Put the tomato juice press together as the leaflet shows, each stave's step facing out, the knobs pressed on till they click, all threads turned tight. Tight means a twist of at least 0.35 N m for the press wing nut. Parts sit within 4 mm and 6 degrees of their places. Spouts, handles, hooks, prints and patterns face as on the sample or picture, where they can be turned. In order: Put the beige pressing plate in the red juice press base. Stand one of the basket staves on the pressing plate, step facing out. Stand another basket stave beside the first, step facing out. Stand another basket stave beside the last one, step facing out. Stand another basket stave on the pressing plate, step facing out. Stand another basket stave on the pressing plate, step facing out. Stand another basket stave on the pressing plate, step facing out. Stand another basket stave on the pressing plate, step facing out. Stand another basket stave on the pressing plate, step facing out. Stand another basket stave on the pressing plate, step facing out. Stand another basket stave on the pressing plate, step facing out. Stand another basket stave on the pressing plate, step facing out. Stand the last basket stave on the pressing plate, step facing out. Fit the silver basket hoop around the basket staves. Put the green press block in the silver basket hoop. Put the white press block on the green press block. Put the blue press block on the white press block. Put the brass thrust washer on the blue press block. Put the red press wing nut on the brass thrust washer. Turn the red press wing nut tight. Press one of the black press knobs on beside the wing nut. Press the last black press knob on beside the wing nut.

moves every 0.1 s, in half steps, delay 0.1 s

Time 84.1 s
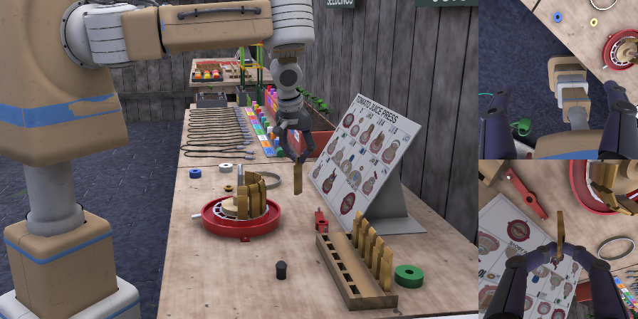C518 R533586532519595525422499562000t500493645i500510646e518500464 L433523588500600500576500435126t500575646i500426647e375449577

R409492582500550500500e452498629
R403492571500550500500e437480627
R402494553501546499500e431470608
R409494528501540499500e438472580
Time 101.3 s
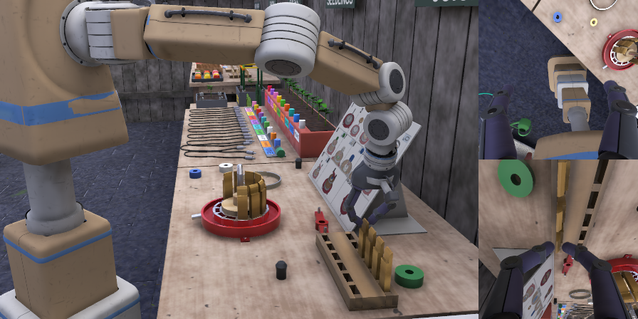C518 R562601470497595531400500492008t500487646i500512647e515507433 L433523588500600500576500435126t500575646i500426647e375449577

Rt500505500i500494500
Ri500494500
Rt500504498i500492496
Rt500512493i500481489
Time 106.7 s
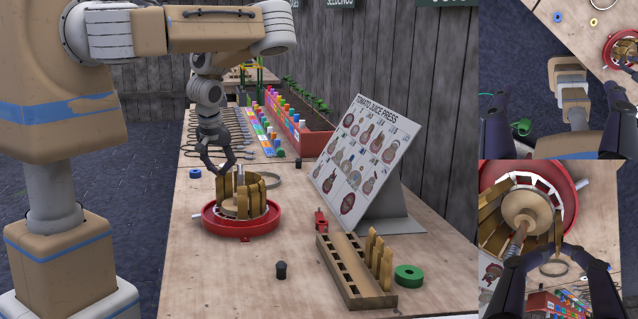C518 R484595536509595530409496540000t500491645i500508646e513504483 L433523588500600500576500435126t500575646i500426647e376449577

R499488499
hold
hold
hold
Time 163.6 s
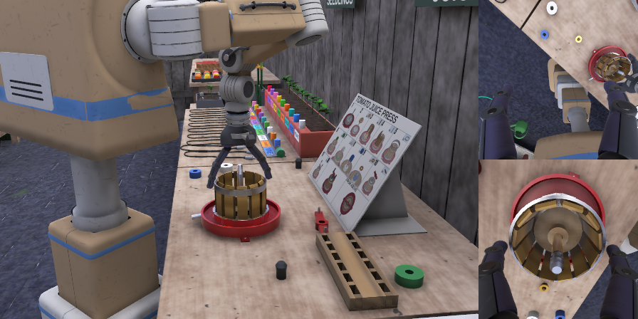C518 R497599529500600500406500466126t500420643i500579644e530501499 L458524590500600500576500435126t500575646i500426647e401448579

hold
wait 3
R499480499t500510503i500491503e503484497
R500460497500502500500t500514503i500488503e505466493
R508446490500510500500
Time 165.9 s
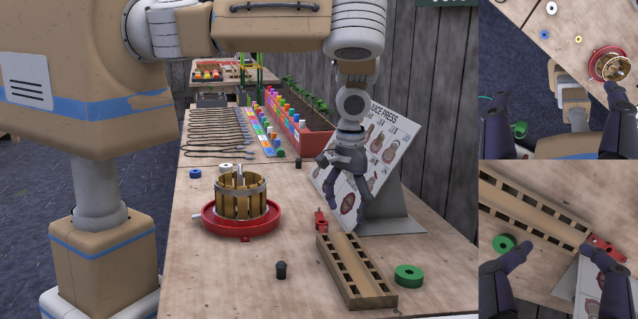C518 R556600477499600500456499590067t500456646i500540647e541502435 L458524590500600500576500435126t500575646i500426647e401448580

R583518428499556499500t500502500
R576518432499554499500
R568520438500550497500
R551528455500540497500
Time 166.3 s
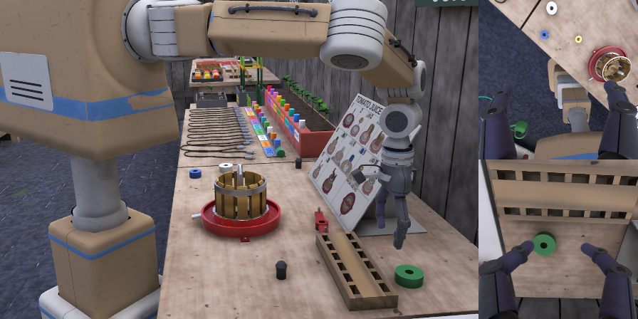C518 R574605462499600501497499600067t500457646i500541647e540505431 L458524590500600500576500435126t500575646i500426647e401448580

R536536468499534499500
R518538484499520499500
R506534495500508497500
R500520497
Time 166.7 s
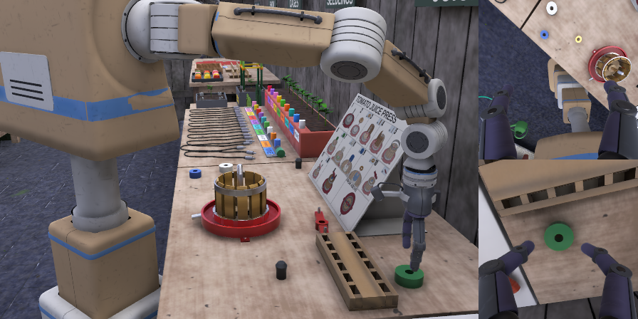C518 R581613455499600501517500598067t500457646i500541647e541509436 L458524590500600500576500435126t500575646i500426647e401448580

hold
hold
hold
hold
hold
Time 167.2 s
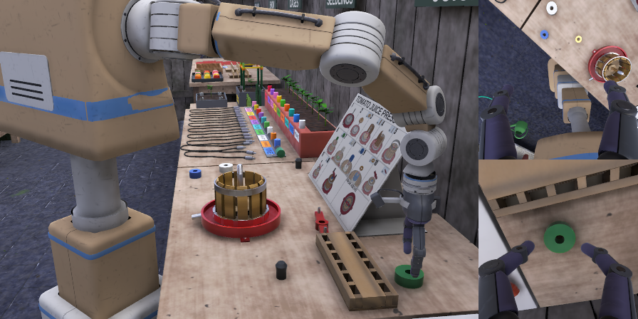C518 R582615455500600501518499598067t500457646i500541647e541511436 L458524590500600500576500435126t500575646i500426647e401448580

R494496500
R494494500
R496494501
hold
hold
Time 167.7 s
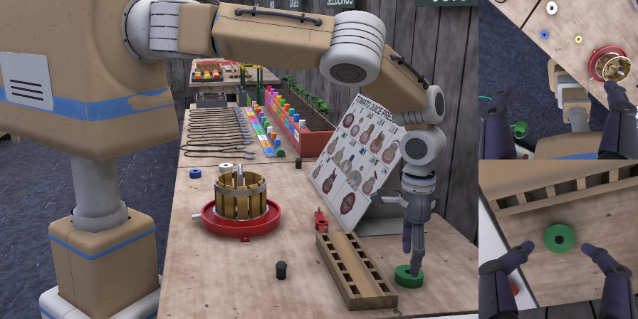C518 R581615455500600501518499598067t500457646i500541647e541511436 L458524590500600500576500435126t500575646i500426647e401448580

hold
R497504500
R497514500
R496524501
R497528503t500505500i500495500
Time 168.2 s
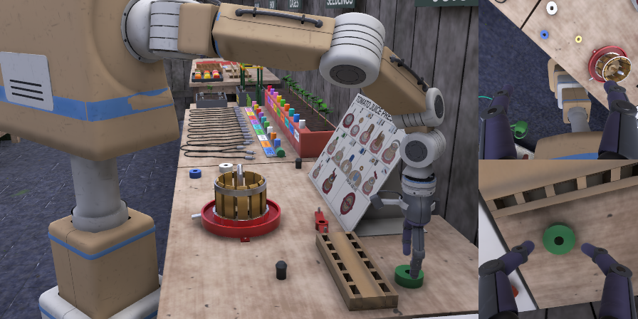C518 R582617455500600501518499598067t500457646i500541647e541512437 L458524590500600500576500435126t500575646i500426647e401448580

R499524501
R499518501t500505500i500495500
R496508501t500505500i500495500
Rt500505500i500495500
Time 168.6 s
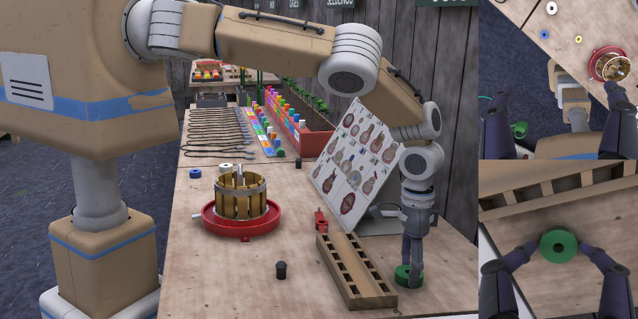C518 R582623456500600501518499598059t500462646i500537647e541516441 L458524590500600500576500435126t500575646i500426647e401448580

Rt500505500i500495500
Rt500505500i500495500
Rt500501500i500499500
Rt500505499i500491498
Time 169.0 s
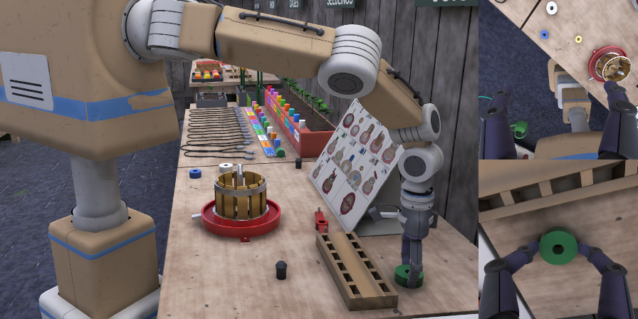C518 R582623456500600501518499598050t500466646i500533647e541516441 L458524590500600500576500435126t500575646i500426647e401448580

R497494500t500510497i500483496
R497480500t500514496i500479494
R496462501
R488450508500490500500t500514497i500479495
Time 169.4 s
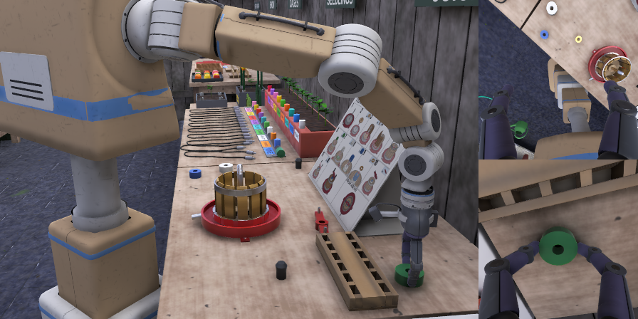C518 R582622456500600501518499598047t500468646i500532646e541515440 L458524590500600500576500435126t500575646i500426647e401448580

R481444517500480500500
R468446537500470500500
R453456553499462501500e501470501
R441458566499454501500
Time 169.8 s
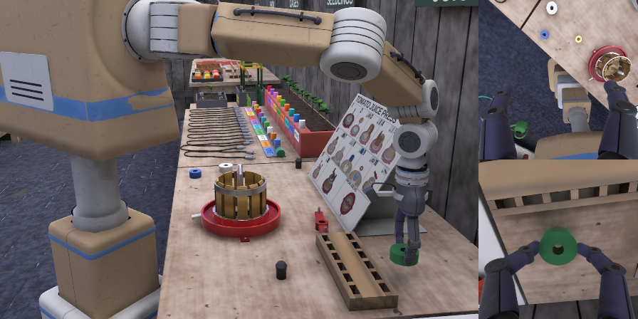C518 R578611460500600501504499600047t500468646i500531646e541509435 L458524590500600500576500435126t500575646i500426647e401448580

R432454577500448500500
R428454578500446500500
R425454575500446500500
R424454574500446500500
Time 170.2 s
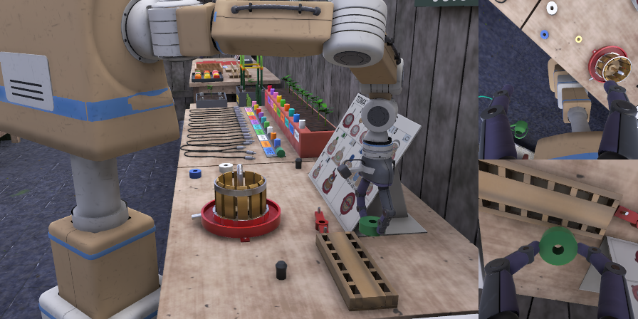C518 R565603476501600500467500594047t500468646i500531646e542503436 L458524590500600500576500435126t500575646i500426647e401448580

R421454574500446503500
R421454571500446503500e508472557
R418454571500446500500
R416454568500446500500
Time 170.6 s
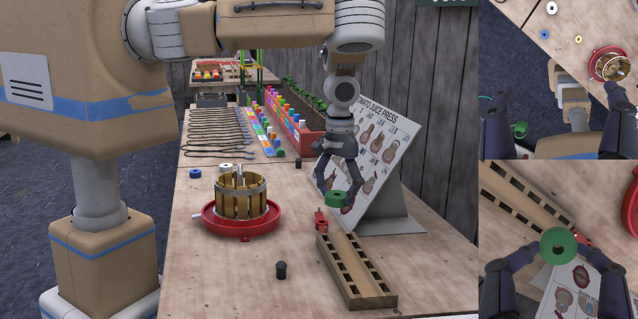C518 R549593492500600500432500574047t500468646i500531646e543499445 L458524590500600500576500435126t500575646i500426647e401448580

R416456565500446503500
R415454563500446503500
R416454562500448500500e487454584
R413454559500448500500e480448585
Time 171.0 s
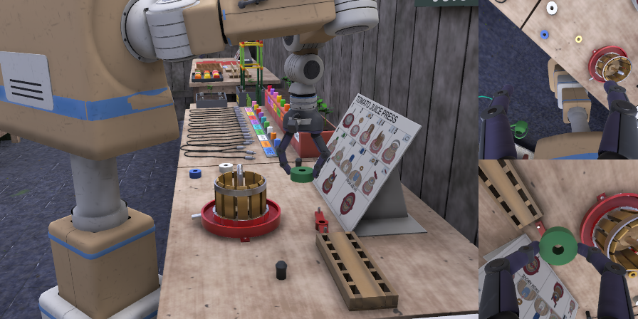C518 R531584507500600500408500540047t500468646i500531646e544493460 L458524590500600500576500435126t500575646i500426647e401448580

R411454556499446501500e473456586
R414458554500450503500e469468579
R420462548500452503500e465470572
R430478539501460501500
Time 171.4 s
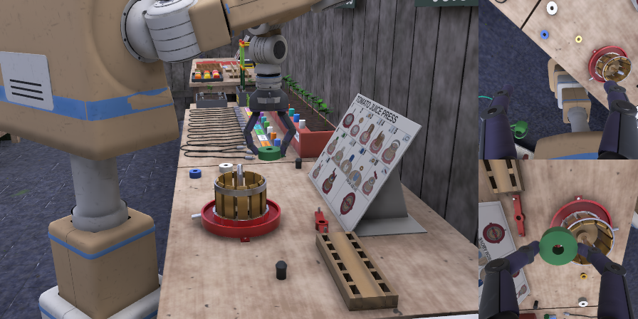C518 R513575520501600500400501502047t500468646i500531646e538483479 L458524590500600500576500435126t500575646i500426647e401448579

R440498532500468500500
R450520526500470500500
R461536519501472501500
R477538510501482501500
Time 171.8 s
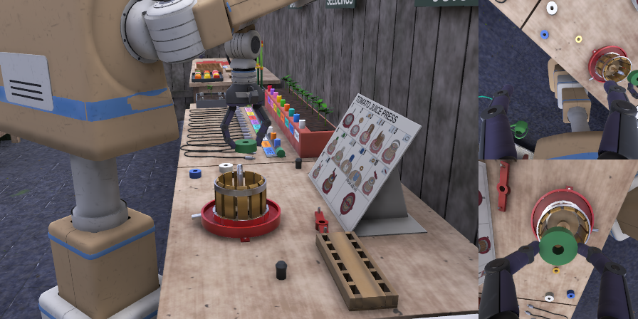C518 R500574527501600500403500474047t500468646i500531646e532482492 L458524590500600500576500435126t500575646i500426647e401448579

R489534502
R494520500
hold
hold
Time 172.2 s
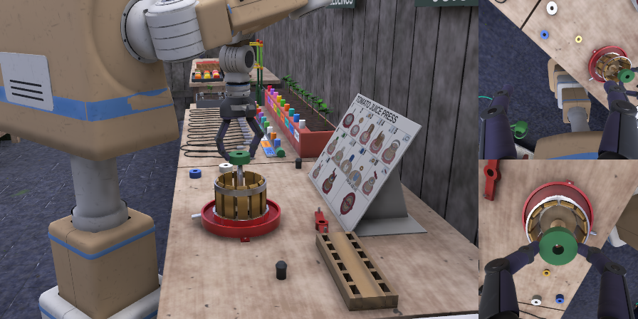C518 R497582529500600500406500466047t500468646i500531646e531487496 L458524590500600500576500435126t500575646i500426647e401448579

R499496499
hold
hold
R499498499
hold
R499498499
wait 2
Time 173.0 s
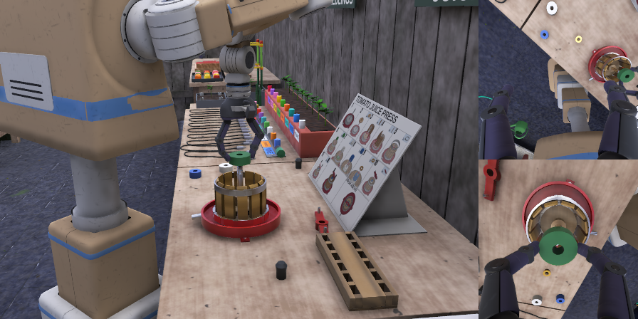C518 R497582529500600500406500467047t500468646i500531646e531487496 L458524590500600500576500435126t500575646i500426647e401448579

R497500500
R496504501
R497510500
R497516500
R499524499
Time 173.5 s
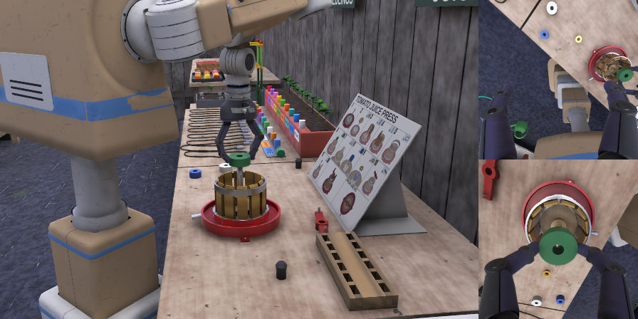C518 R497584529500600500406500467047t500468646i500531646e531488496 L458524590500600500576500435126t500575646i500426647e401448579

R499532499
R499546499
R496556498
R496558498
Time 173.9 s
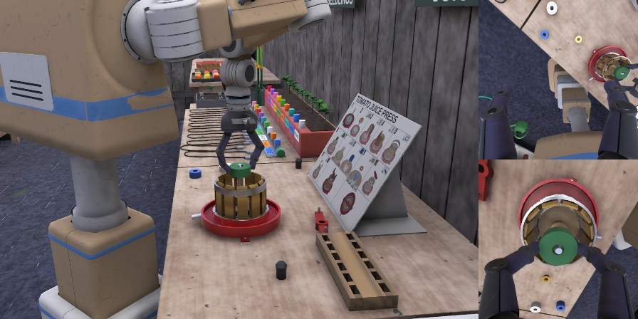C518 R497591529500600500406500467047t500468646i500531646e531494498 L458524590500600500576500435126t500575646i500426647e401448579

R499550499e495534510
R499538499
R499522499t500511498i500484496
Rt500504499i500495499
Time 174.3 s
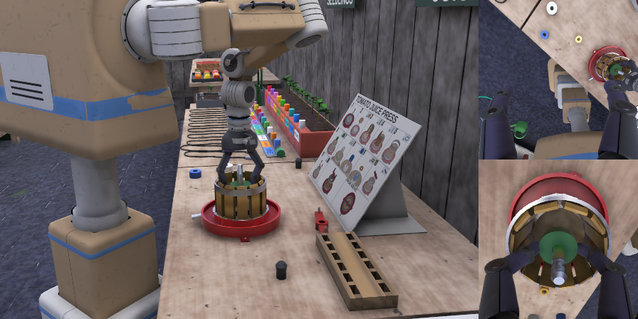C518 R497603529500600500406500467047t500468646i500531646e530502500 L458524590500600500576500435126t500575646i500426647e401448579

R497498500t500499500i500501500
Rt500497500i500503500
Rt500497500i500503500
hold
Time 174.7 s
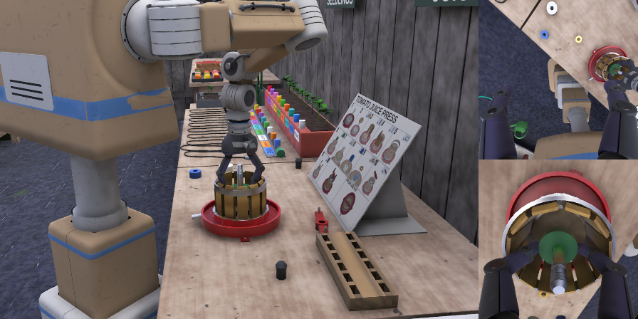C518 R497604529500600500406500467051t500466646i500533646e530503500 L458524590500600500576500435126t500575646i500426647e401448579

hold
Ri500502500
Rt500499500
hold
Ri500502500
R499494499
R499480499t500499500
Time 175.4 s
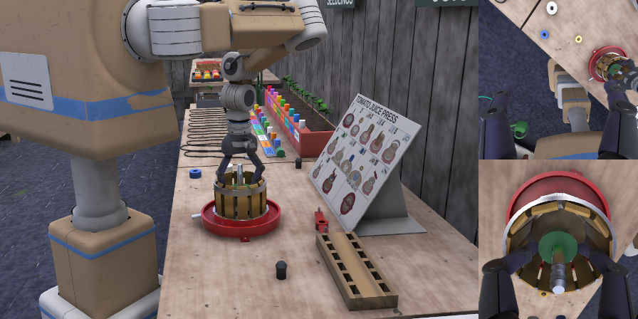C518 R497604529500600500406500467054t500464646i500535646e530503500 L458524590500600500576500435126t500575646i500426647e401448579

R497460500t500499500i500502500
R499434499501502499500i500501500
R500420497503506497500
R515424492504510496500
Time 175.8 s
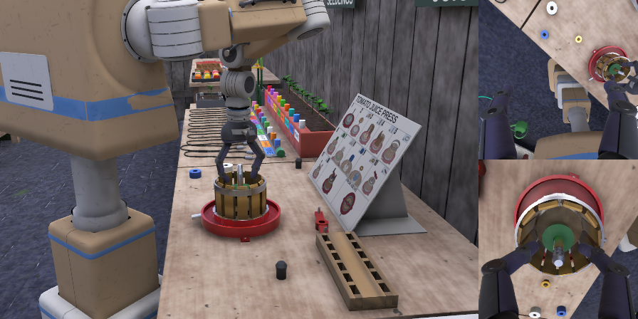C518 R497594529500600502405501468056t500463646i500536646e531498499 L458524590500600500576500435126t500575646i500426647e401448579

R532436488504514496500
R555444480507518496500
R579448474509522495500e531464421
R592448471510524493500e530466408
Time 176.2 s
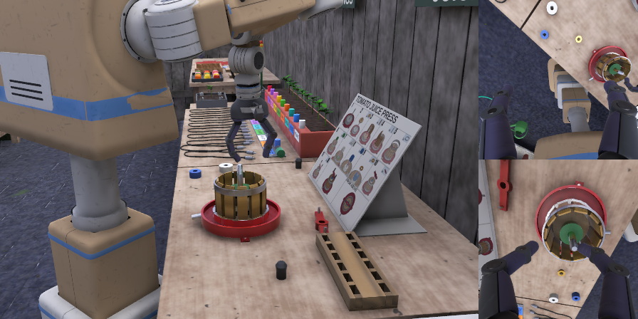C518 R507581526504600507402505479056t500463646i500536646e535488489 L458524590500600500576500435126t500575646i500426647e401448579

R598444468512526495500
R592444468512524495500
R585450472512522495500
R563462481509516495500
